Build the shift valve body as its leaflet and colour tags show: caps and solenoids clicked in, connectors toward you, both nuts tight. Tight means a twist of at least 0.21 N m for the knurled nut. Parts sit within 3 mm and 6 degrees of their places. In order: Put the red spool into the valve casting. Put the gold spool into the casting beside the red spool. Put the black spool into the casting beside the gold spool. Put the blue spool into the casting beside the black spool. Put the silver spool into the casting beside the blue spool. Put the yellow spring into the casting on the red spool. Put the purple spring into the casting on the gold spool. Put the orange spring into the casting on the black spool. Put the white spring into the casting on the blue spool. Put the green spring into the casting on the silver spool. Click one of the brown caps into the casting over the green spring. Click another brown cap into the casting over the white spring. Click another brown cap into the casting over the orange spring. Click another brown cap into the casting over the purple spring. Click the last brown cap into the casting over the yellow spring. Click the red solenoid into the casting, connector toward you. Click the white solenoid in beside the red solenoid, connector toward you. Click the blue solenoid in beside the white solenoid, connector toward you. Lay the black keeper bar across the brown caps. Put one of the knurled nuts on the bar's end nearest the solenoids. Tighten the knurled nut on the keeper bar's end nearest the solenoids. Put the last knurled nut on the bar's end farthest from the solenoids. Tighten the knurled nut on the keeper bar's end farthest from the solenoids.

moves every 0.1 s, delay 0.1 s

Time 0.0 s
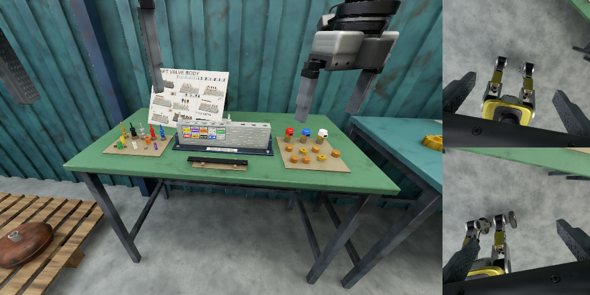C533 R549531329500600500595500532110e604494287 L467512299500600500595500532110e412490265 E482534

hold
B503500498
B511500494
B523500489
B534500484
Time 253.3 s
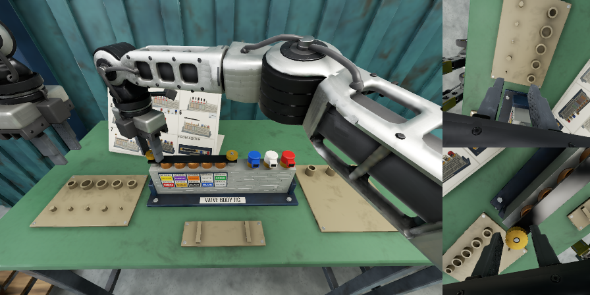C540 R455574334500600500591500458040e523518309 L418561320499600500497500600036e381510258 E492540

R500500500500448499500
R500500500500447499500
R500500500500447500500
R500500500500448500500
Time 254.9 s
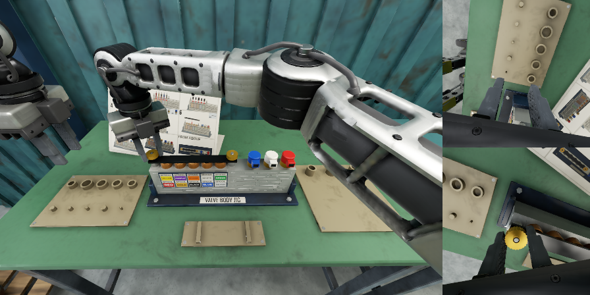C540 R455574334500600500587500549028e523520309 L418561320499600500497500600036e381510259 E492540

R500500500500553500500
R500500500500553500500
R500500500500553500500
R500500501500553500500
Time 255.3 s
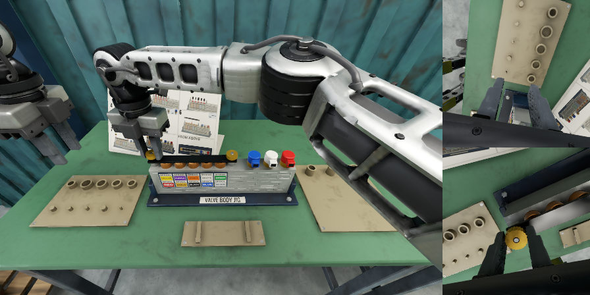C540 R455574334500600500596500473028e523518309 L418561320499600500497500600036e381510258 E492540

R500499501500553500500
R500499501500553500500
R500499501500553500500
R500499501501552500500
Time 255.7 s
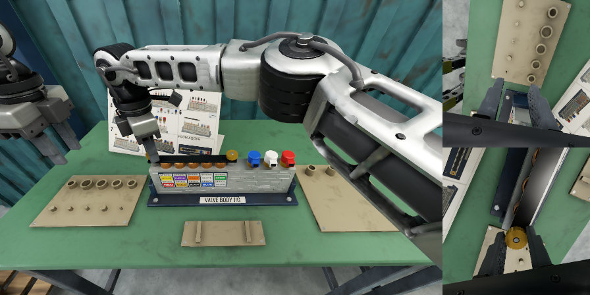C540 R455574334500600500549500413028e522517308 L418561320499600500497500600036e381510258 E492540

R500499501501552500500
R500499501500553500500
R500499501501553500500
R500499501501553500500e499493498
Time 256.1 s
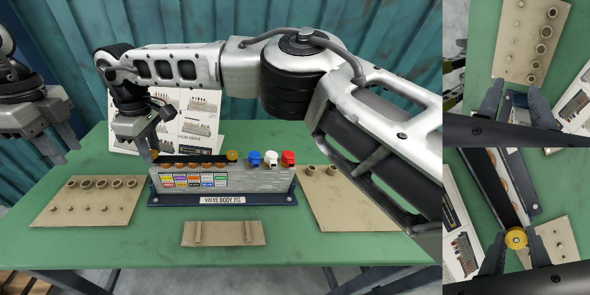C540 R455574334500600500473500404028e522516308 L418561320499600500497500600036e381510259 E492540

R500499501501553500500
R500499501501553500500
R500499501501552500500
R500499501501552500500
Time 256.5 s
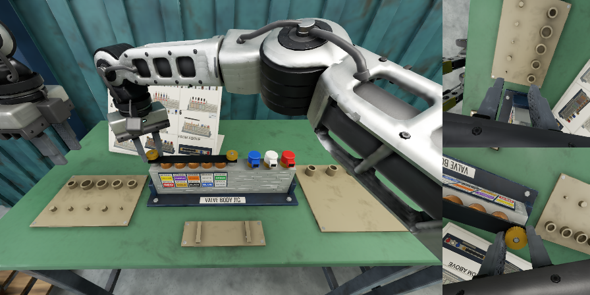C540 R455574334500600500413500451028e522514307 L418561320499600500497500600036e381510258 E492540

R500499501501553500500
R500499501501553500500
R500499501500552500500e497492496
R500499501500552500500
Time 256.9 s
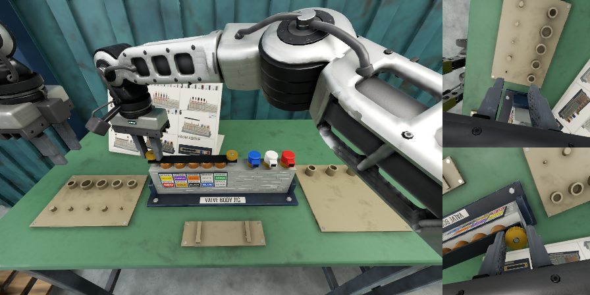C540 R455574334500600500407500536028e521511306 L418561320499600500497500600036e381510258 E492540

R501499501501553500500
R501499501500553499500
R501499501500541499500
R501499501500520500500
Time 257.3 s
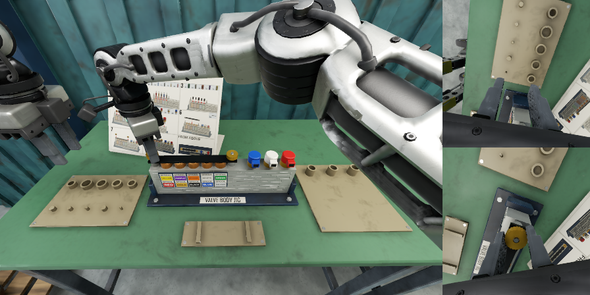C540 R455574334500600500450500586028e520509305 L418561320499600500497500600036e381510258 E492540

hold
hold
R501499501501500500515
R501499501501500500511
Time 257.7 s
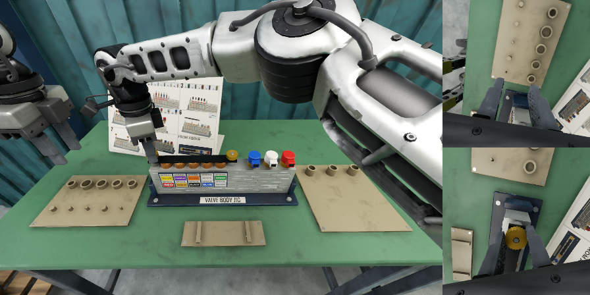C540 R455574334500600500458500591029e520508305 L418561320499600500497500600036e381510258 E492540

hold
hold
R499500500500496499500
R500500500500478499500
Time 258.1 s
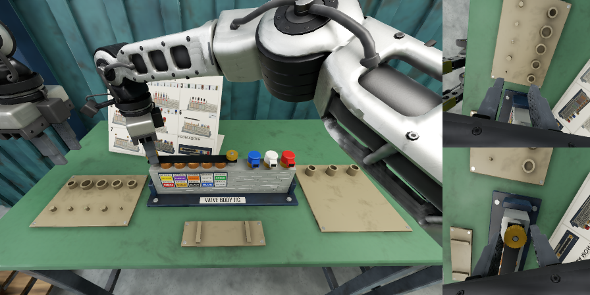C540 R455574334500600501457500590039e520508304 L418561320499600500497500600036e381510258 E492540

R500500499499458500500
R500500500499449500500
R500501500500448500500
R500500500500448500500
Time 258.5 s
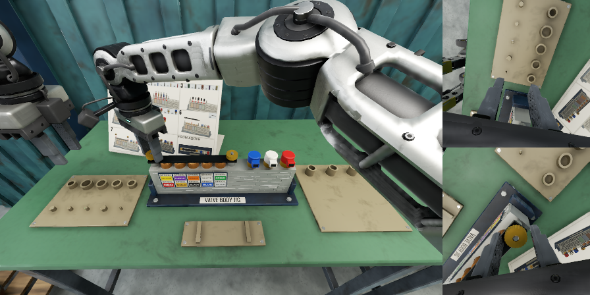C540 R455574334500600500414500551039e521510305 L418561320499600500497500600036e381510258 E492540

R500500500500447500500
R500500500500447500500
R500500500500448500500
R500500500500448500500
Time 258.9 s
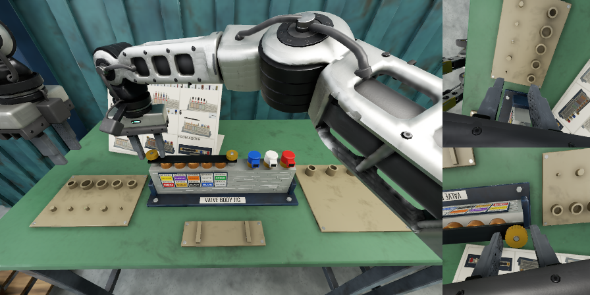C540 R455574334500600500403500475039e522512307 L418561320499600500497500600036e381510258 E492540

R500500500500447500500
R500500500500447500500
R500500500500448500500
R500500500500448500500
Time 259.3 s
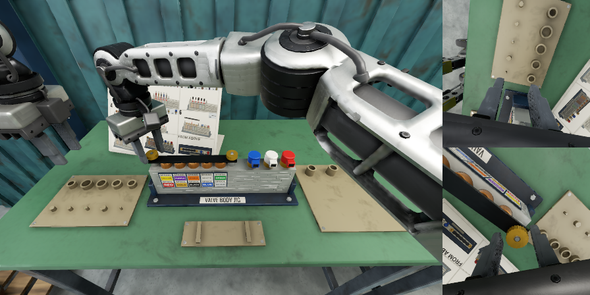C540 R455574334500600500458500409039e522515308 L418561320499600500497500600036e381510258 E492540

R500500500500447500500
R500500500500447500500
R500501500500448499500
R500500500500448499500e498502500
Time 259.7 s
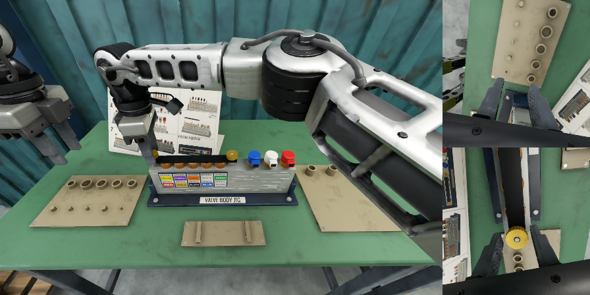C540 R455574334500600500525500403039e523516308 L418561320499600500497500600036e381510258 E492540

R500500500500447500500
R500500500499447500500
R500500500499448500500
R500500500500448500500
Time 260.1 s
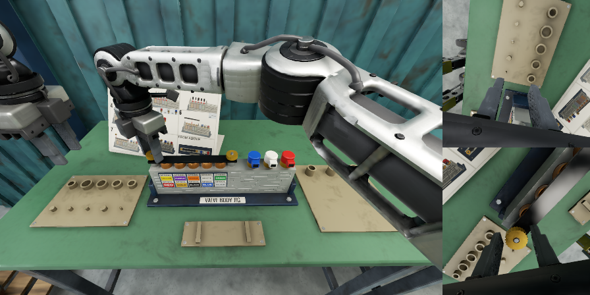C540 R455574334500600500586500449039e523518308 L418561320499600500497500600036e381510258 E492540

R500500500500447500500
R500500500500447500500
R500500500500448500500
R500500500500448500500
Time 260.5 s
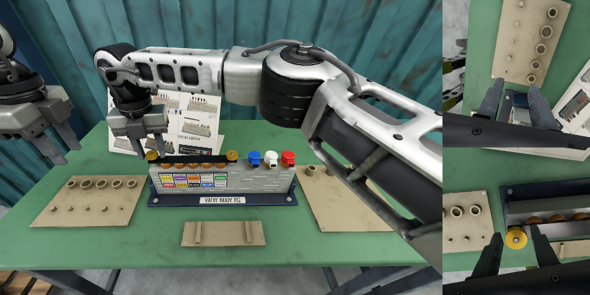C540 R455574334500600500594500534039e523520309 L418561320499600500497500600036e381510258 E492540

R500500500500451500500
R500500500500469500500
hold
R500500500500498500500
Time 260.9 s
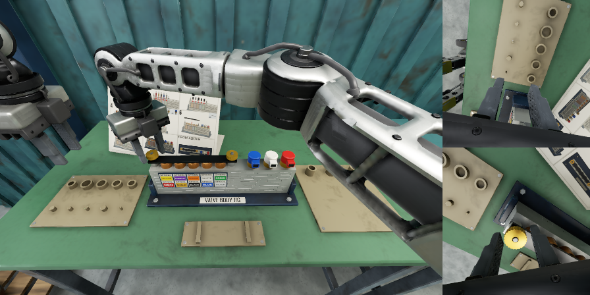C540 R455574334500600500568500573039e523520309 L418561320499600500497500600036e381510258 E492540

R500500500500500500460
hold
hold
hold
R500500501500504499500
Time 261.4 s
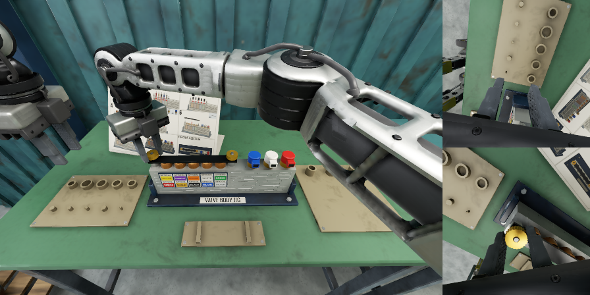C540 R455574334500600500568500573029e523521309 L418561320499600500497500600036e381510258 E492540

R500500501500522499500
R501500501501541500500
R501500501501551500500e501495500
R501500501500553500500
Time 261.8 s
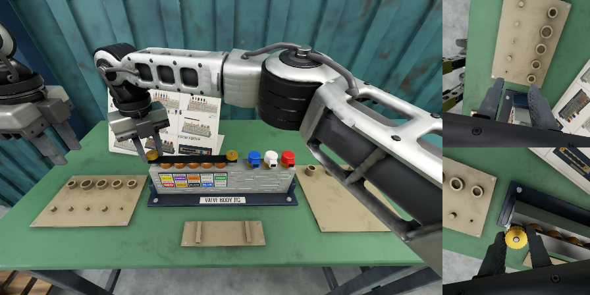C540 R455574334500600500587500549029e523520309 L418561320499600500497500600036e381510258 E492540

R500500501500553500500
R500500501500552499500
R500500501501552500500
R500500501501553500500
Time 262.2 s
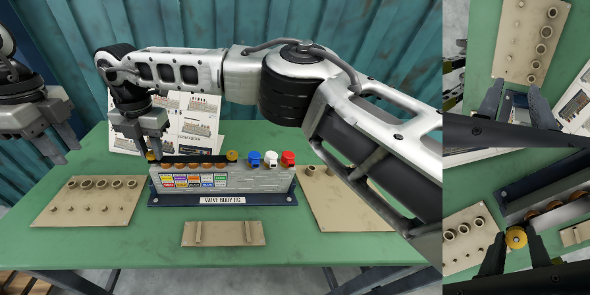C540 R455574334500600500596500473029e522519309 L418561320499600500497500600036e381510259 E492540

R500500501500553500500
R500500501500553500500e499494498
R500500501500553500500
R500500501500553500500
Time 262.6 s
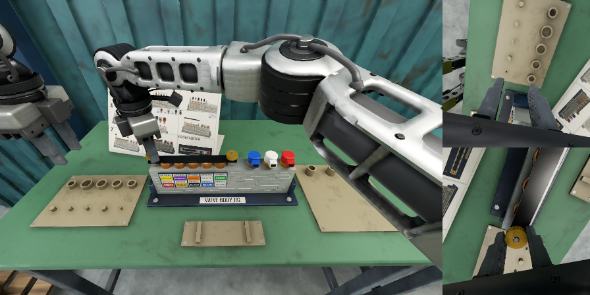C540 R455574334500600500549500413029e522517308 L418561320499600500497500600036e381510259 E492540

R500500501500553500500
R500500501500553500500
R500500501500553500500
R500500501500553500500
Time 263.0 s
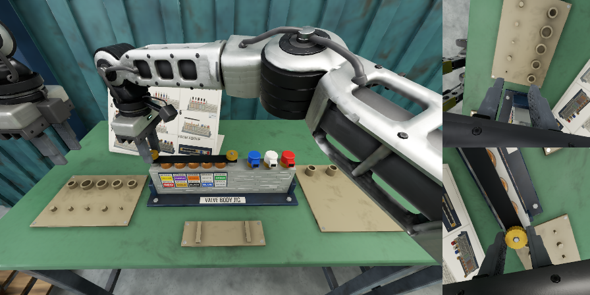C540 R455574334500600500463500407029e522515308 L418561320499600500497500600036e381510259 E492540

R500500501500553500500
R500500501500553500500
R500500501500552500500
R500500501500552500500e498491496
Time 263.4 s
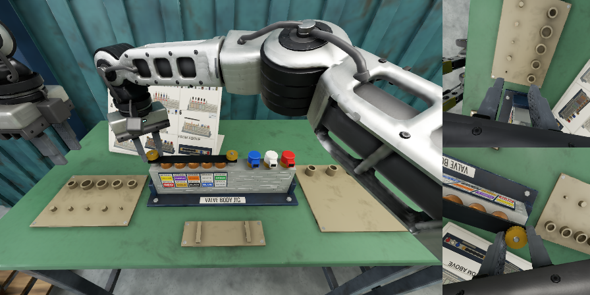C540 R455574334500600500413500451029e522514307 L418561320499600500497500600036e381510259 E492540

R500500501500553500500
R500500501500553500500
R500500501500553500500
R500500501500553500500
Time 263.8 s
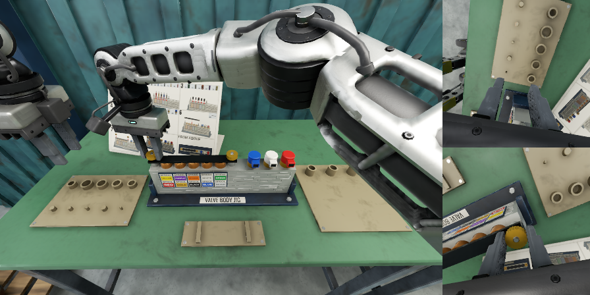C540 R455574334500600500404500527029e521511306 L418561320499600500497500600036e381510259 E492540

R501500501500553500500
R501500501500549499500
R501500501501531499500
hold
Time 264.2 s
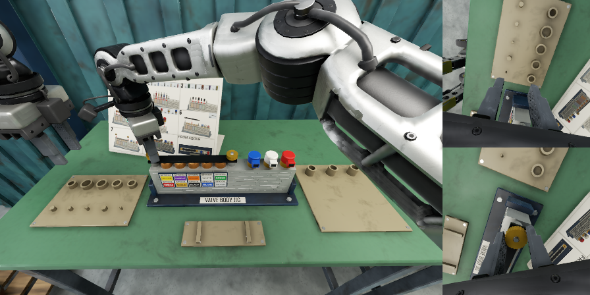C540 R455574334500600500449500586029e520509305 L418561320499600500497500600036e381510259 E492540

R501500501500502500500
hold
R501500501500500500514
R501500501500499499511
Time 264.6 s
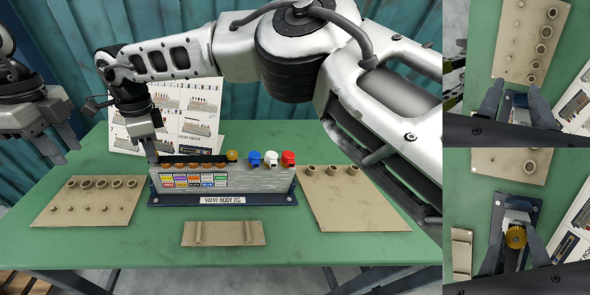C540 R455574334500600500459500591029e520508305 L418561320499600500497500600036e381510259 E492540

hold
R499500499500500500500
R499500499500496500500
R500500500500478500500
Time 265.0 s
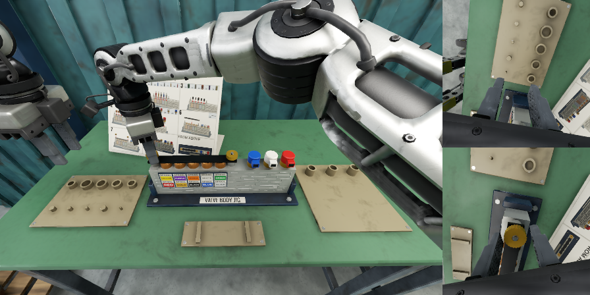C540 R455574334501600500459500591040e520509304 L418561320499600500497500600036e381510258 E492540

R500500500500459500500
R500500500500449500500
R500500500500447500500
R500500500500448500500
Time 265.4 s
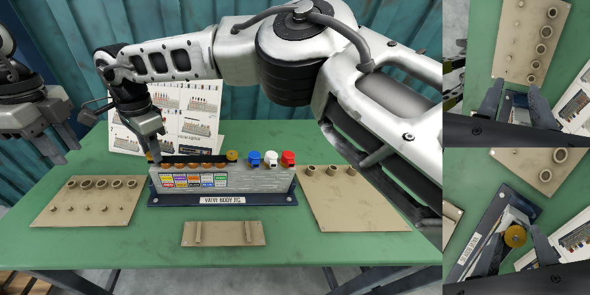C540 R455574334501600500419500559040e521510305 L418561320499600500497500600036e381510258 E492540

R500500500500448500500
R500500500500447500500
R500500500500447500500
R500500500500448500500
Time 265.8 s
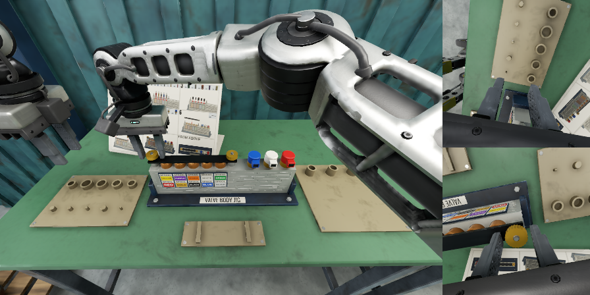C540 R455574334500600500401500484040e522512307 L418561320499600500497500600036e381510258 E492540

R500500500500448500500
R500500500500447500500
R500500500500447500500
R500500500500448500500
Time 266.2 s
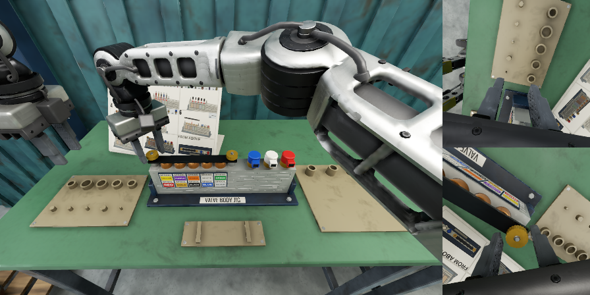C540 R455574334500600501441501419040e522515308 L418561320499600500497500600036e381510258 E492540

R500500500500448499500
R500500500500447499500
R500500500499447500500
R500501500499448500500
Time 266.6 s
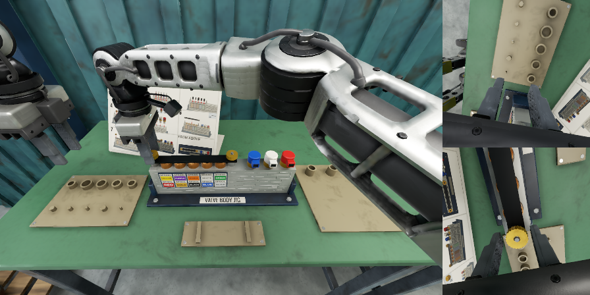C540 R455574334501600501516501401040e522516308 L418561320499600500497500600036e381510258 E492540

R500500500500448500500
R500500500500447500500
R500500500500447500500
R500500500500448500500
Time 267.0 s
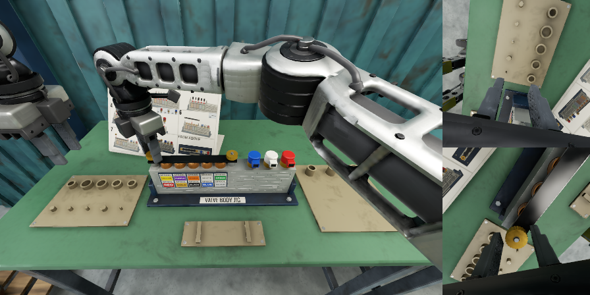C540 R455574334500600500586500449040e523519309 L418561320499600500497500600036e381510258 E492540

R500500500500448500500
R500500500500447500500
R500500500500447500500
R500500500500448499500e499499499
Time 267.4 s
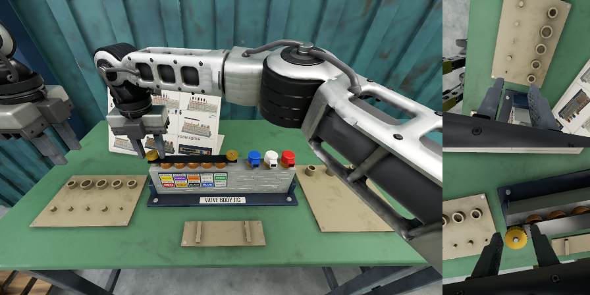C540 R455574334500600500599500516040e523520309 L418561320499600500497500600036e381510258 E492540

R500500500500451499500
R499500500500469500500
R500501500500489500500
hold
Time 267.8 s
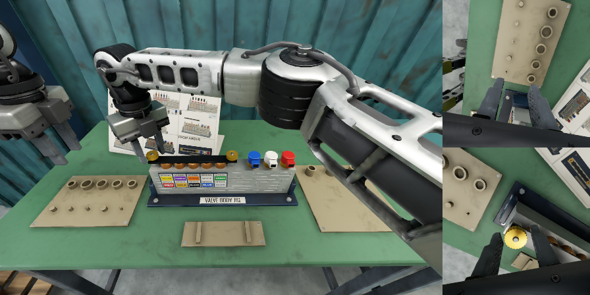C540 R455574334500600500569500572040e523520309 L418561320499600500497500600036e381510258 E492540

R500500500500500500460
hold
hold
hold
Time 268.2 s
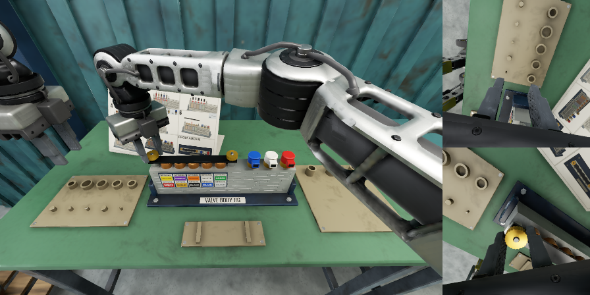C540 R455574334500600500568500574029e523520309 L418561320499600500497500600036e381510258 E492540

R501500501500504500500
R501500501500522500500
R501500501500542500500
R501500501500551500500
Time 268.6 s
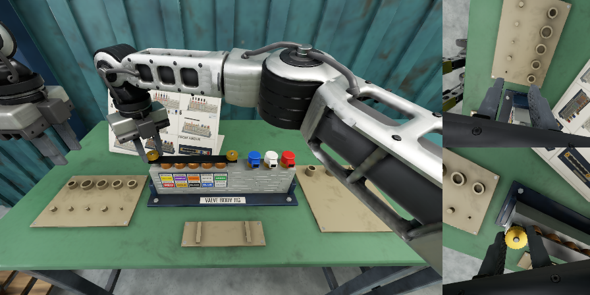C540 R455574334500600500582500557028e523520309 L418561320499600500497500600036e381510258 E492540

R500500501500553500500
R500500501500553500500
R500499501500553500500
R500499501500553500500
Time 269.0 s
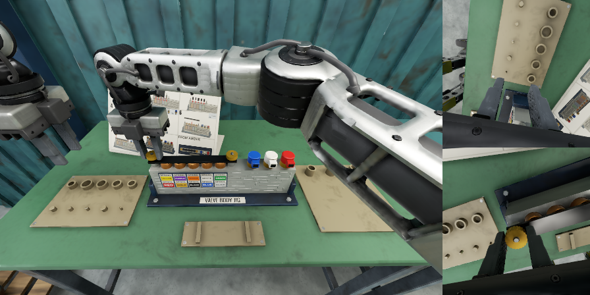C540 R455574334500600500599500483028e522519309 L418561320499600500497500600036e381510259 E492540

R500499501501553500500
R500499501501554500500
R500499501501554500500
R500499501501553500500e500493498
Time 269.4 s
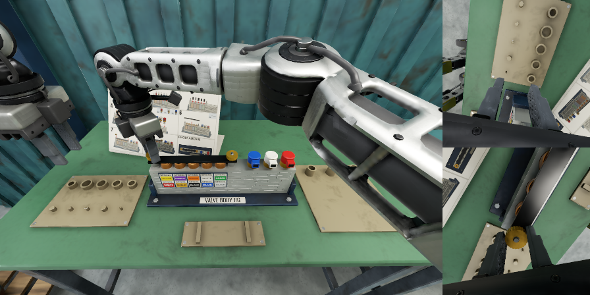C540 R455575334501600500549500413028e522518308 L418561320499600500497500600036e381510258 E492540

R500499501501552500500
R500499501501553500500
R500499501501553500500
R500499501501553500500
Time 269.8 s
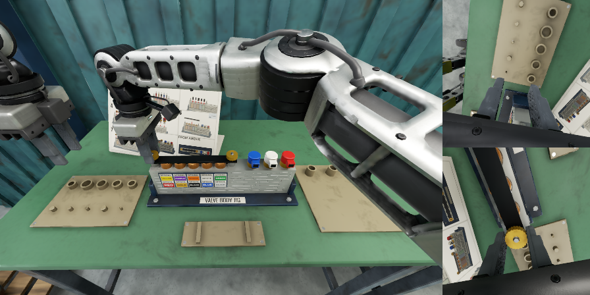C540 R455575334500600500482500402028e522516308 L418561320499600500497500600036e381510258 E492540

R500499501501553500500
R500499501501552500500
R500499501501552500500
R500499501501553500500e498492497
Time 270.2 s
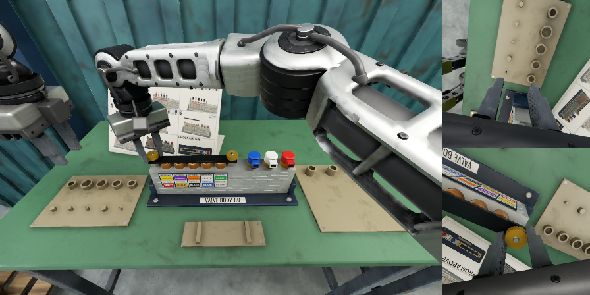C540 R455575334500600500418500443028e522515308 L418561320499600500497500600036e381510258 E492540

R500499501501553500500
R500499501501553500500
R500499501501553499500
R500499501500552499500
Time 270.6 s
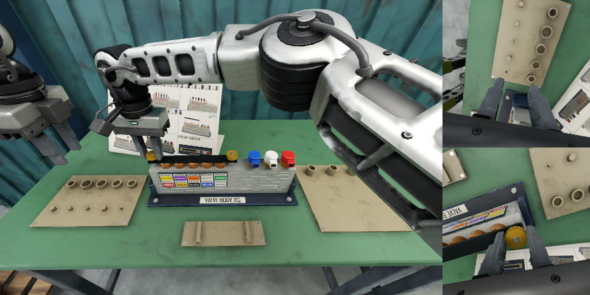C540 R455574334500600500404500528028e521512306 L418561320499600500497500600036e381510258 E492540

R501499501500552500500
R501499501500553500500
R501499501500549500500
R501499501501531500500
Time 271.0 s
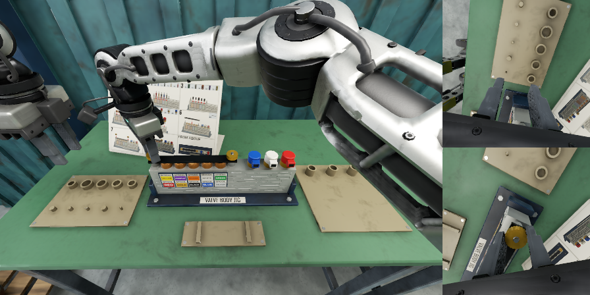C540 R455574334500600500442500582028e521510306 L418561320499600500497500600036e381510258 E492540

hold
R501499501500502499500
hold
hold
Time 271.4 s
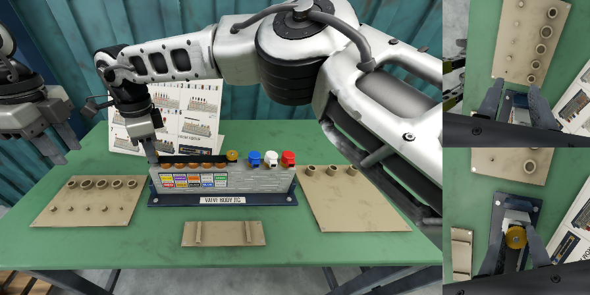C540 R455574334500600500459500591028e520509305 L418561320499600500497500600036e381510258 E492540

R501499501500499500515
R501499501500499500511
hold
hold
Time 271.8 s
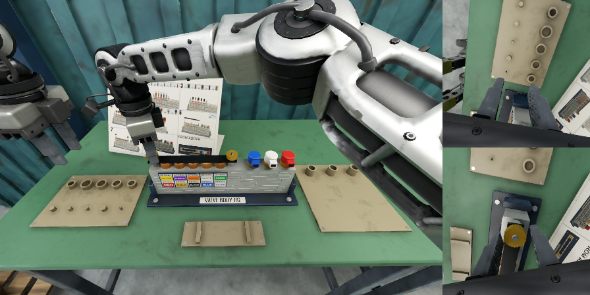C540 R455574334500600500458500591039e521509305 L418561320499600500497500600036e381510258 E492540

R499500499500496500500
R500500500500478500500
R500500500500459500500
R500500500500450500500
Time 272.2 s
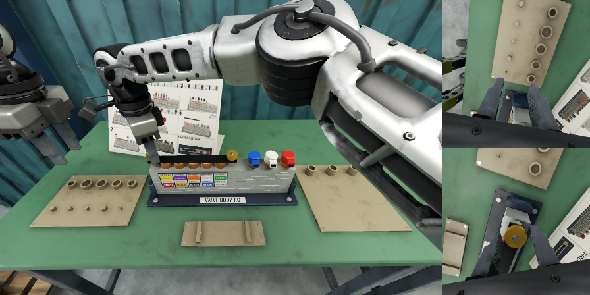C540 R455574334500600500439500579039e521510305 L418561320499600500497500600036e381510258 E492540

R500500500500448500500
R500501500500447500500
R500500500500447500500
R500500500500447500500
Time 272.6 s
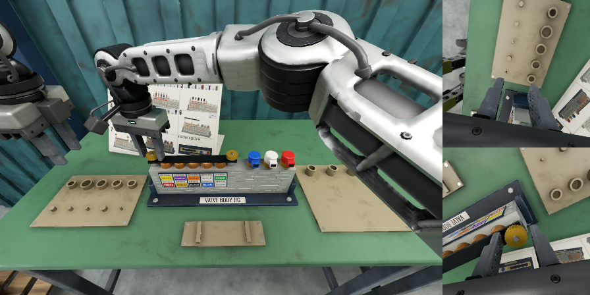C540 R455574334500600500401500514039e521512306 L418561320499600500497500600036e381510258 E492540

R500500500500448500500
R500500500500448500500
R500500500500447500500e500501500
R500500500500447500500
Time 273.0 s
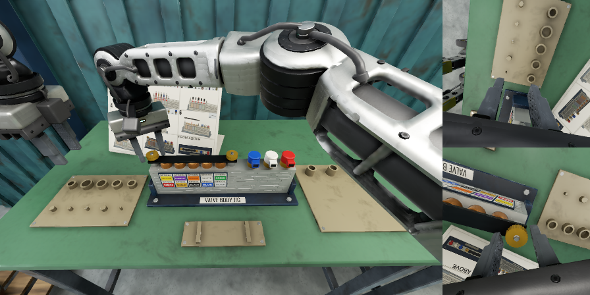C540 R455574334500600500420500440039e522514307 L418561320499600500497500600036e381510258 E492540

R500500500500448500500
R500500500500448500500
R500500500500447500500
R500500500500447500500
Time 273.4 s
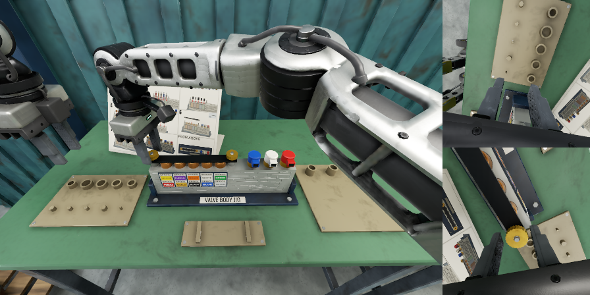C540 R455574334500600500486500401039e522515308 L418561320499600500497500600036e381510258 E492540

R500500500500448500500
R500500500500448500500
R500500500500447500500
R500500500500447500500
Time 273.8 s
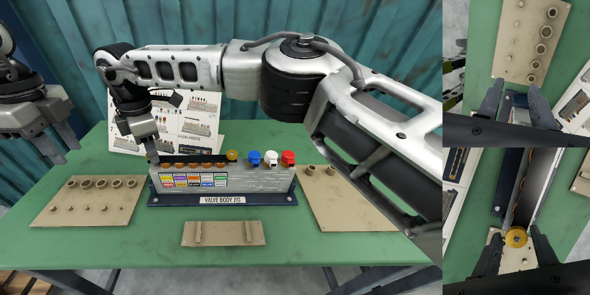C540 R455574334500600500560500420039e523517308 L418561320499600500497500600036e381510258 E492540

R500500500500448500500
R500500500500448500500
R500501500500447499500
R500500500500447499500
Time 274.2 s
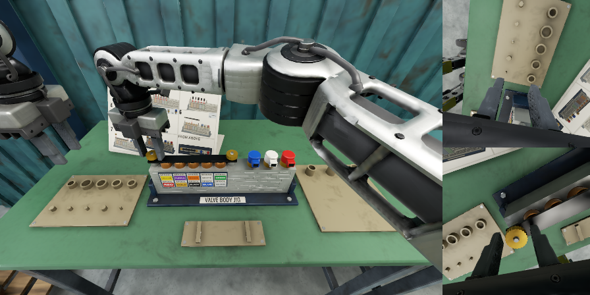C540 R455574334500600500599500486039e523519309 L418561320499600500497500600036e381510258 E492540

R500500500500448500500
R500500500500448500500
R500500500500451500500
R500500500500469500500
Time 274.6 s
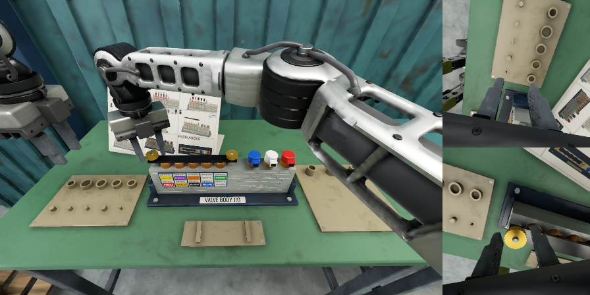C540 R455574334500600501580500560039e523520309 L418561320499600500497500600036e381510258 E492540

R500500500500489500500
R500500500
R500500500500500500460
hold
